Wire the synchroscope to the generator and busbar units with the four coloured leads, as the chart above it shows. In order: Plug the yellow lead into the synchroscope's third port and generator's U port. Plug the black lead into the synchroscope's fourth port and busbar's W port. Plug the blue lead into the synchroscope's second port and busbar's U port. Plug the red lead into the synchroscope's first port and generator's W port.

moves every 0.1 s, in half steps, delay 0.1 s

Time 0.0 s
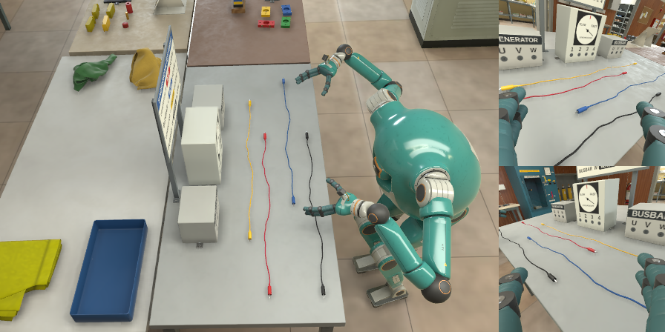C548 R564848682430526433432504573126t500425646i512574647m488574647e661877703 L555848527427531561560485579126t500575645i512426647m488426647e640868443

hold
R500496500 L500496500e505480494
R500484500e486502498 L500484500e510462490
R501470502e478500496 L500468500e508458497
R501458502500500503500e478486496 L500454500500500503500e504460502
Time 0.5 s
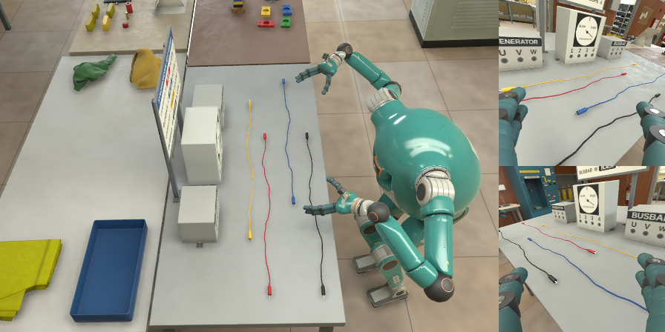C548 R564845682430526433432504573126t500425646i512574647m488574647e658876702 L555844527427531561560485579126t500575645i512426647m488426647e641862442

R500448500e481474501 L503446500e501456504
R502440499e479468505 L503442500e498452504
R503446500e484466504 L501446502e501454504
R501452502e488468501 L500450500e504454505
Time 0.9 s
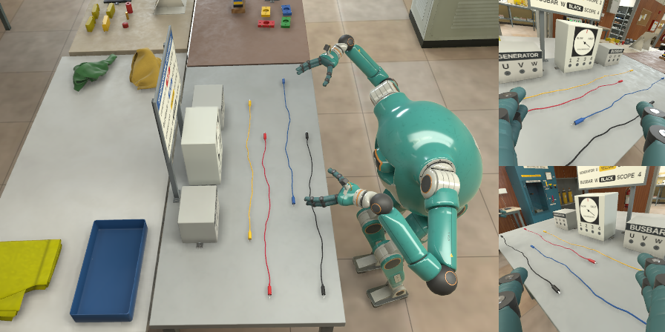C548 R564833682430525433432503573126t500425646i512574647m488574647e654870703 L556832528427530561560486579126t500575645i512426647m488426647e641852443

R500456500e490468500 L502454499498500501500e507456507
R502454499500500503500e491466501 L503454500e510456507
R503456500e494468499 L501456502e510456507
R503458500e493466500 L500458500e511456509
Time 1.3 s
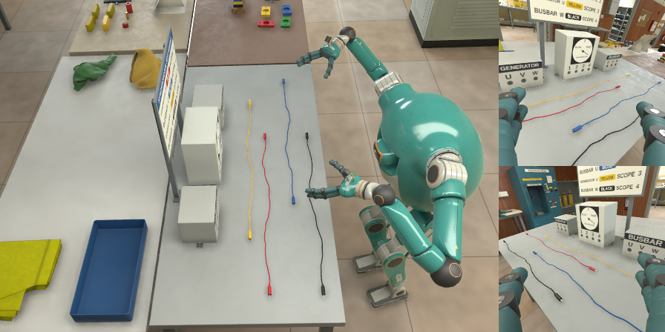C548 R564823682430524433431503573126t500425646i512574647m488574647e652863703 L556821528427530561560487579126t500575645i512426647m488426647e643842444

R501460502e491466501 L500460500e514458509
R500462500e492466503 L500464500e515458511
R497468500502500499500e495468504 L500470500e517462513
R497478500502502496500e497472502 L497484500500500497500e521470515
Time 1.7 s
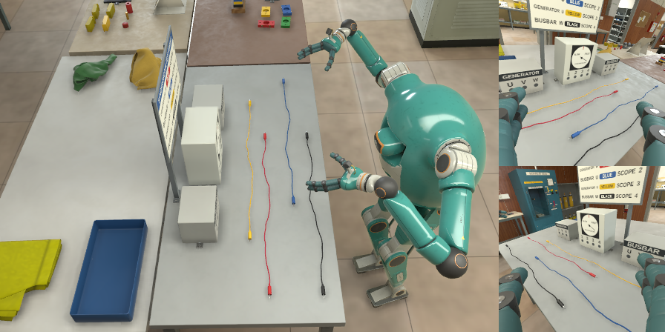C548 R564814682430524433431503573126t500425646i512574647m488574647e650856703 L556813528427530561560487579126t500575645i512426647m488426647e646833447

R497494500501502494500e497484500 L494502499502500496500e514484512
R497504500 L494510499502500496500
R497506500500500497500
hold
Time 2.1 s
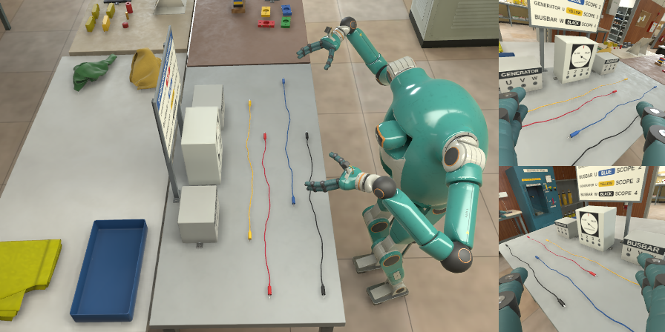C548 R564815682430526433432505573126t500425646i512574647m488574647e650854703 L555814527428531562560484578126t500575645i512426647m488426647e648831448

L503492500
hold
R500498500 B502498498
B507493493
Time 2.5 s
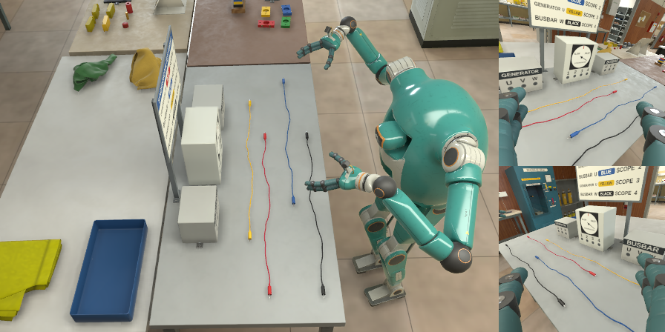C548 R564814682430526433432505573126t500425646i512574647m488574647e650854704 L555814528428531562560485578126t500575645i512426647m488426647e647831449

B515487485
B522480478
B528474472
B532469467
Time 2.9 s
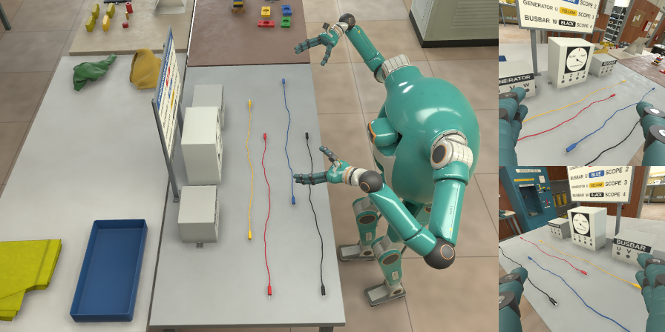C548 R560814693426526438437504577126t500425646i512574647m488574647e647854710 L542814540431531566565485575126t500575645i512426647m488426647e629831455

B536466463
B538464461
B538464461
B536465462
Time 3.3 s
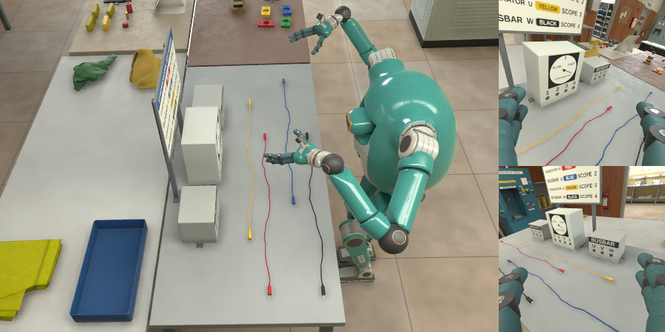C548 R554814716420526447446505584126t500425646i512574647m488574647e643854722 L518814566439531573573485567126t500575645i512426647m488426647e596831471

B533468465
B530472470
B525477475
B519483481
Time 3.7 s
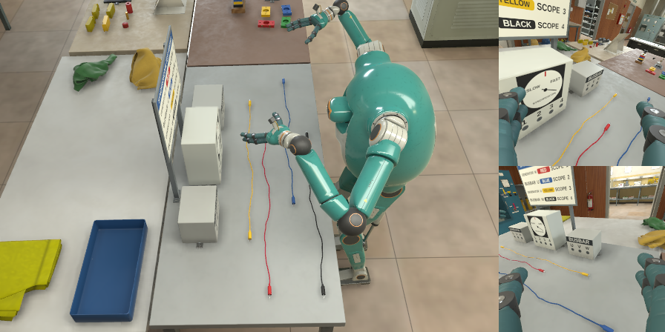C548 R552814735415526454454505589126t500425646i512574647m488574647e641854733 L502814589447531579579485560126t500575645i512426647m488426647e570831487

B512489487
hold
hold
hold
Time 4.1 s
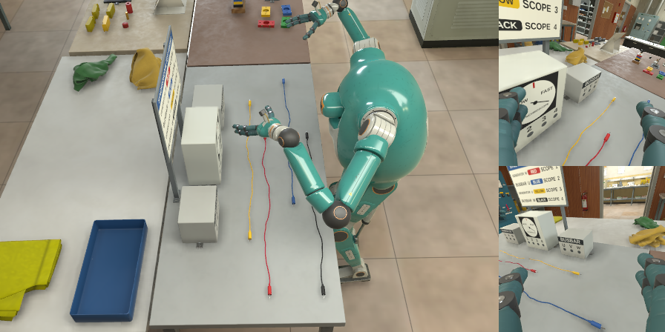C548 R552814739414526456456505590126t500425646i512574647m488574647e641854735 L499813594448531580580485558126t500575645i512426647m488426647e565831491

hold
hold
hold
hold
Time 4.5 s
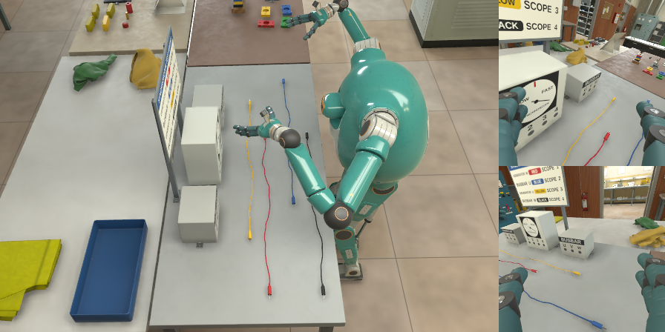C548 R552814739414526456456505590126t500425646i512574647m488574647e641854735 L499813594448531580580485558126t500575645i512426647m488426647e565831491

hold
L500500500
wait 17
R497498500493498497500t500508500i500492500m500492500 L498502494505500496500t500492500i500509500m500509500
R493496500485498496500t500512500i500488500m500488500 L496506488510498493500t500488500i500512500m500512500
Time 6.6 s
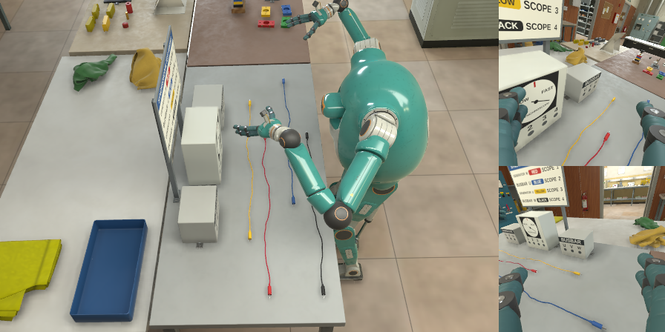C548 R552814739414526455455506589126t500427646i512571647m488571647e641853735 L499814594449530580580483557126t500573646i512429647m488429647e565831491

R488494501471496491500t500511500i500489500m500489500 L491514477519498486500t500489500i500511500m500511500
R483492500461494486500t500508499i500490499m500490499 L488518467529496482500t500491500i500511500m500511500
R476490500448492483500t500507500i500489500m500489500 L487524455537494476500t500493500i500511500m500511500
R473488500438492483500t500506500i500489500m500489500 L484528447542494470500t500494500i500511500m500511500
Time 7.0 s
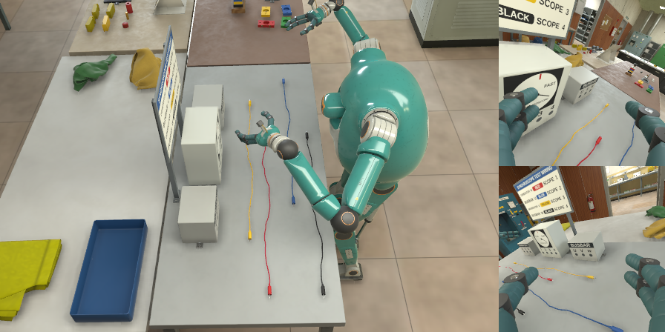C548 R548812739419519445454535581098t500440646i512556647m488556647e637851738 L497817587450521584575462554098t500559646i512444647m488444647e574838490

R470490497434494483500t500506500i500488500m500488500 L485528444547494466500t500494500i500511500m500511500
R468492493433496482500t500507499i500489496m500489496 L487528445548492468500t500494499i500511496m500511496
R465496493433500482500t500508499i500489491m500489491 L492528444548490468500t500493499i500511492m500511492
R463500492434502481500t500508500i500487485m500487485 L495526445548490468500t500492499i500513485m500513485
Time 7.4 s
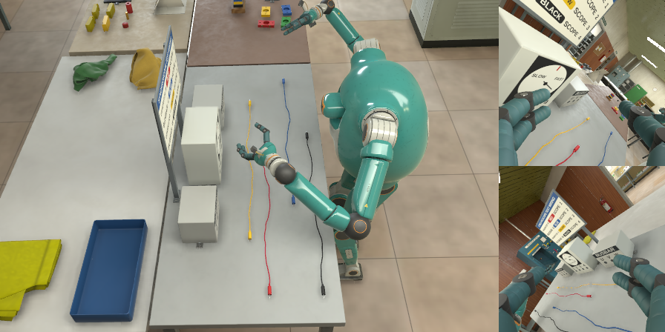C548 R541810738422500437459575551075t500449645i512541643m488541643e633853738 L494822575448503585558428538075t500552645i512459643m488459643e585851494

R459506495435506478500t500509497i500488488m500488488 L495526445548490468500t500491497i500512488m500512488
R458508496436508477500t500509493i500489493m500489493 L494526447547488466500t500490493i500511492m500511492
R456512497437510474500t500509489i500490497m500490497 L493528449546486465500t500490490i500510497m500510497
R454514498439512473500t500512487i500494499m500494499 L491526450546484465500t500488487i500506499m500506499
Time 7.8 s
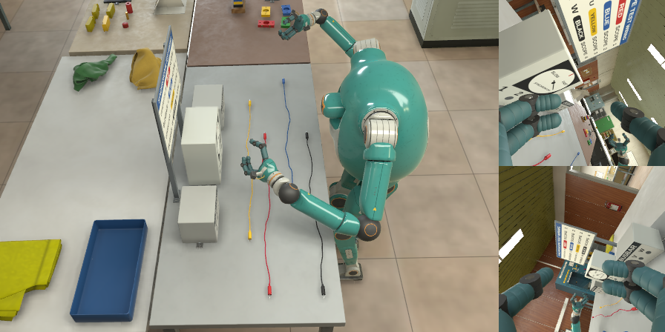C548 R532811737418485445476596510048t500461639i512526631m488526631e633857735 L492827563440488579535407512048t500539639i512474631m488474631e596860499

R453520499439514473500t500511491i500495500m500495500 L489528451546482465500t500490491i500505500m500505500
R453524499439516473500t500508495i500496500m500496500 L489526451546480465500t500492495i500504500m500504500
R453526497437516474500t500506499 L489524451548480463500t500494499
R455528493438516476500t500505500 L491524450550480464500t500495500
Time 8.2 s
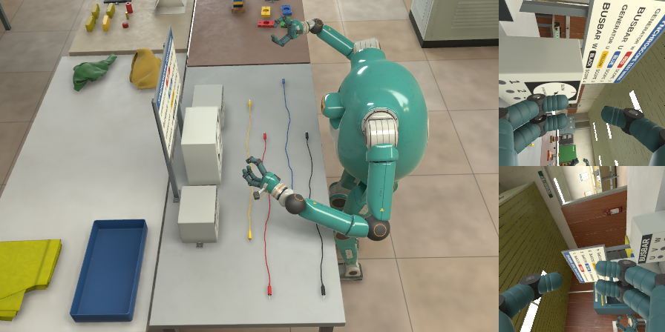C548 R521815737410481462495594466031t500473629i512521631m488521631e637856734 L489833552425481564508402481031t500527629i512479631m488479631e605863500

R456532490436514477500t500504500 L491524450552480463500t500496500
R456534487435512478500t500506499i500498499m500498499 L493522449552480463500t500495499i500502499m500502499
R454540484436510480500t500503500i500499500m500499500 L494522447552480463500t500497500i500501500m500501500
R454544481436508480500t500502499i500498499m500498499 L495522449554480461500t500497499i500503499m500503499
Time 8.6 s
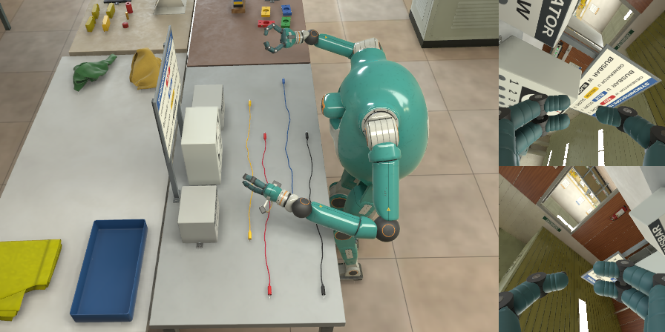C548 R511823734404483478504568427024t500479629i512519630m488519630e639850739 L487838540412483544488418444024t500522629i512480630m488480630e611858495

R453552482438510478500t500500501i500501500m500501500 L495524449554478461500t500494497i500505498m500505498
R455558486439512477500 L494526447554476461500t500499500i500499500m500499500
R460562492444514476500 L493530449552474463500t500501501
R462560498445518475500 L491530450549472462500
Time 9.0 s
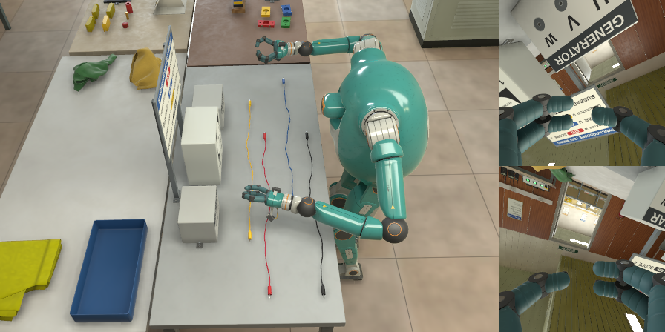C548 R501835731401492492506528404024t500478630i512520630m488520630e633837748 L486844529403496524481452415021t500520629i512481630m488481630e612845486

R467554502448524476500 L492530454546468462500
R474546501450526475500 L493530456546464462500
R479540498451528473500 L494528460546462465500
R483534490451530473500 L494526465544462466500
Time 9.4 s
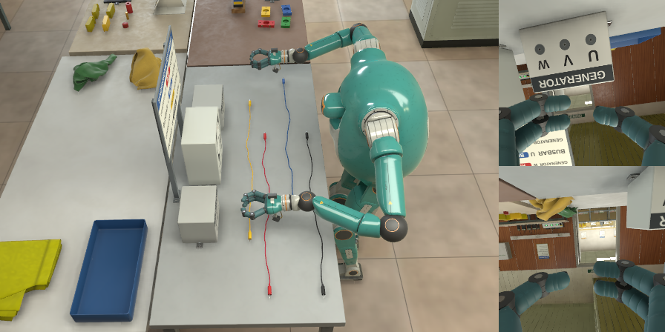C548 R495846731401511509490489401024t500478630i512520630m488520630e621828753 L484851518402520501497488401023t500521629i512480630m488480630e606834480

R487532482453532472500 L497526472543460464500
R491530474453532469500 L499524478543458464500
R495532469454532467500 L501526484542458462500
R497534465455530466500 L502526486542456462500
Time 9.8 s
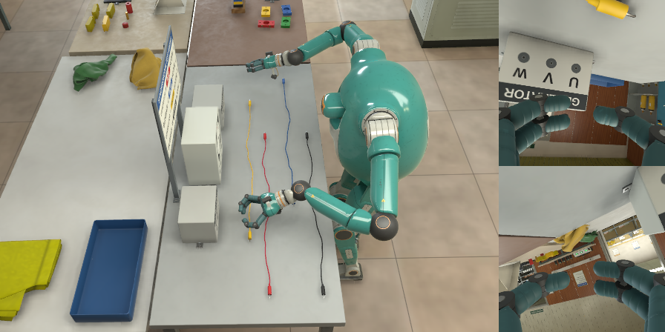C548 R493854725411538523462462416024t500478630i512520630m488520630e608827753 L484857513414547483528517405023t500521629i512480630m488480630e597831480

R498536462458530462500 L505528489540456464500
R498538460459532460500 L505530494538456463500
R494538460462534458500 L503530493536452462500
R489536461464536457500 L501528494535450463500
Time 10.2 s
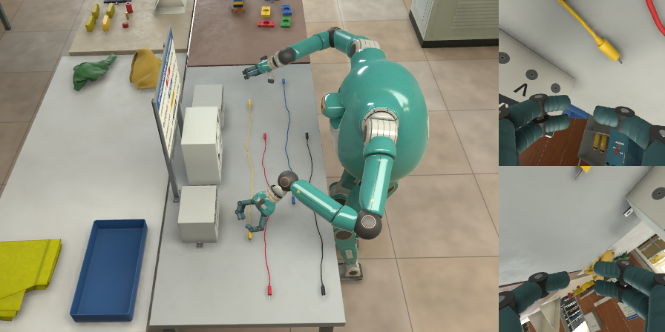C548 R493862716432569525433456440024t500478630i512520630m488520630e591833748 L486864510438574475563529428023t500521629i512480630m488480630e584834484

R488534459467538457500 L502530499533450464500
R488536457471540457500 L503532500530450463500
R489536454474542457500 L504534502529450465500
R489536451475542459500e416504438 L504534505527450466500
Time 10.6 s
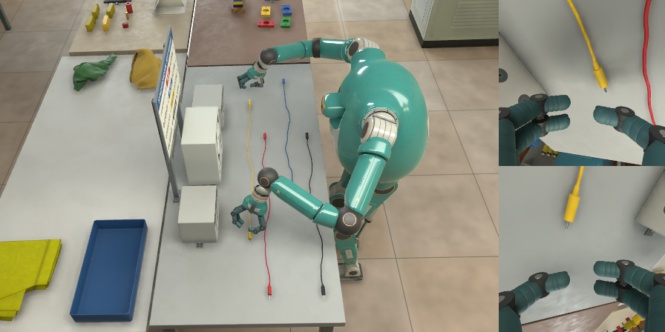C548 R491871707466592521408472472024t500478630i512520630m488520630e570838735 L487871510470592477591521464023t500521629i512480630m488480630e570838492

R493536453482540464500e431486451 L504534505525454470500e454500528
R496530464486534471500e445476465 L502528503520462476500e465482513
R499522474490524480500e464480477 L503520500513472483500e478480504
R500514483493514487500e479488485 L501512502507484490500e487488502
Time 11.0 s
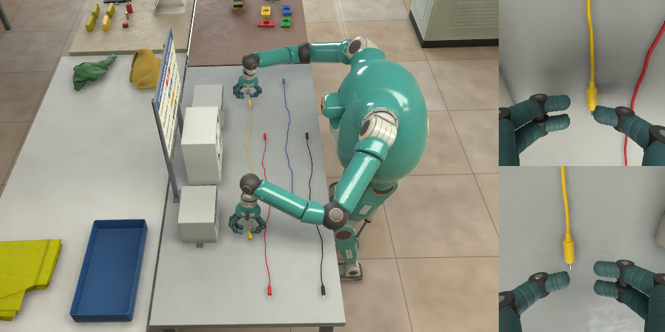C548 R490877698493599516400493498024t500478630i512520630m488520630e558835726 L488877511493599486600506494023t500521629i512480630m488480630e562836496

R501508494498508494500e491494494 L501506502504492495500e494494502
L500502500502498499500
R500500500
hold
hold
